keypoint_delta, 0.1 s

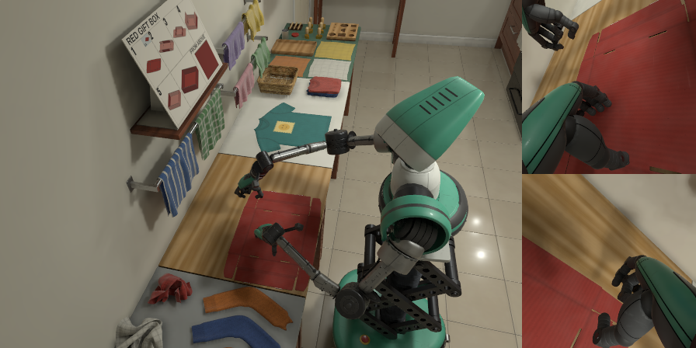R -111 1223 1160, 18 98 -3, -96 18 23, 28, tips 17 17 107, 16 76 107, 6 44 74, -10 40 66, -21 39 60. L -34 1267 949, 0 100 0, 29 0 -96, 73, tips 15 -3 125, 21 -90 126, 4 -91 125, -12 -92 122, -28 -93 108. Base. Camera 1303, -4 68 73, 100 6 0

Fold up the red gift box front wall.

R500500500504499499496501501t500500500i500500500m500500500l500500500 L500503500501501496498501504t500500500i500500500m500500500r500500500l500500500 B500500500
